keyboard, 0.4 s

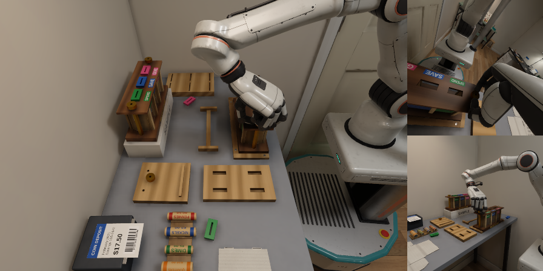R 153 490 488, 3 100 0, 95 -3 -31, 9, tips 21 45 154, 25 86 155, 9 64 89, -15 61 79, -31 59 73. Base. Camera 620, -2 73 68, 100 3 0

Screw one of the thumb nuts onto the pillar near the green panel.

> r1 z2 thumb -5 -13 4 index -2 9 3
